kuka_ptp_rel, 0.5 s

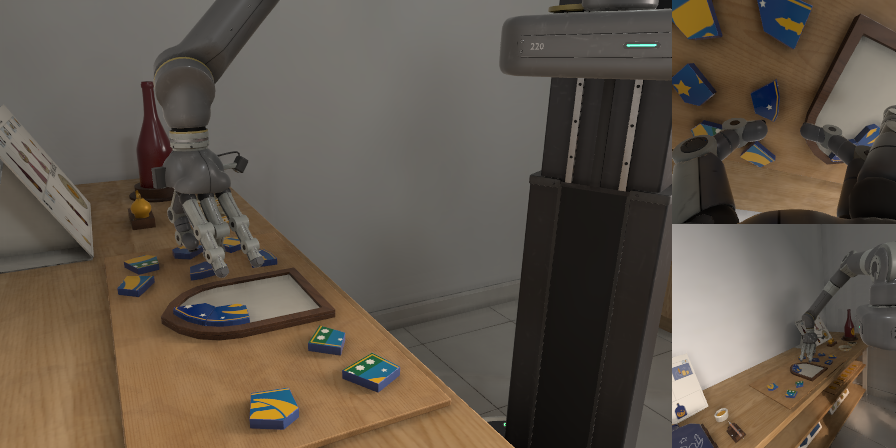R joints 79 74 39 85 -71 51 -113, 432 -463 60, 2 3 -100, 12 99 3, 40, tips 0 -33 158, 30 125 157, 0 31 160, -30 125 157. Torso joints 902. Camera 904 282 387, -70 -64 -31, -68 74 -1

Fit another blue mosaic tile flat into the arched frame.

PTP_REL {A1 0.34, A2 2.83, A3 -0.89, A4 -4.52, A5 0.21, A6 0.91, A7 -7.31}
GRIP(39.8)
